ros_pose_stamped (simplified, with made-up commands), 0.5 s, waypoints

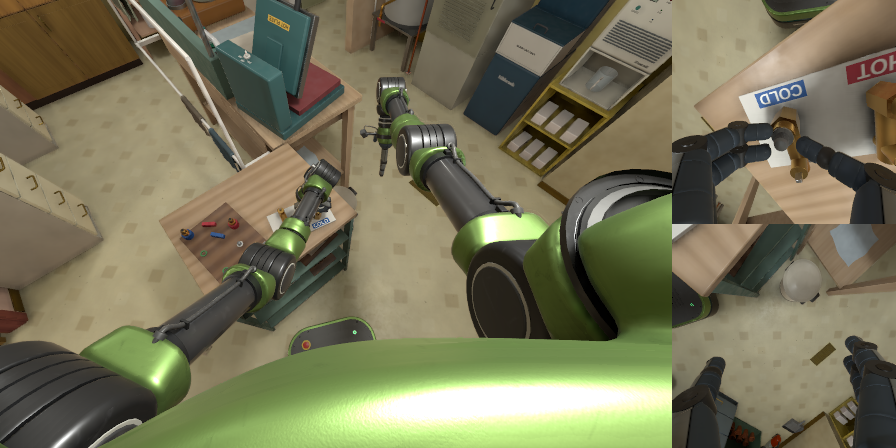R 689 -328 166, 10 -2 -100, 97 -21 10, 126, tips 0 -75 146, 12 74 147, -12 74 147. L 576 -53 63, 4 -13 -99, 16 98 -12, 22, tips 0 20 129, 12 -19 131, -12 -19 130. Base. Camera 96 -17 919, 42 -10 -90, -23 -97 0
right_pose: {position: {x: 0.6892, y: -0.3280, z: 0.1664}, orientation: {x: 0.776, y: 0.629, z: 0.033, w: 0.037}}
right_gripper: {position: 0.1261}
right_thumb: {thumb_x: 0.0000, thumb_y: -0.0748, thumb_z: 0.1456}
right_index: {index_x: 0.0115, index_y: 0.0736, index_z: 0.1467}
right_middle: {middle_x: -0.0115, middle_y: 0.0736, middle_z: 0.1467}
left_pose: {position: {x: 0.5758, y: -0.0531, z: 0.0628}, orientation: {x: 0.081, y: 0.994, z: -0.063, w: 0.027}}
left_gripper: {position: 0.0223}
left_thumb: {thumb_x: 0.0000, thumb_y: 0.0203, thumb_z: 0.1294}
left_index: {index_x: 0.0115, index_y: -0.0191, index_z: 0.1305}
left_middle: {middle_x: -0.0115, middle_y: -0.0192, middle_z: 0.1303}
base: {forward: 0.0000, left: 0.0000, turn_left: 0.000}

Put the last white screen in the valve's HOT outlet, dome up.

right_pose: {position: {x: 0.6893, y: -0.3280, z: 0.1663}, orientation: {x: 0.776, y: 0.629, z: 0.032, w: 0.037}}
left_pose: {position: {x: 0.5656, y: 0.0069, z: 0.0832}, orientation: {x: 0.076, y: 0.995, z: -0.060, w: 0.021}}
left_gripper: {position: 0.0230}
left_thumb: {thumb_x: 0.0000, thumb_y: 0.0205, thumb_z: 0.1295}
left_index: {index_x: 0.0115, index_y: -0.0196, index_z: 0.1308}
base: {forward: 0.0001, left: 0.0000, turn_left: 0.000}
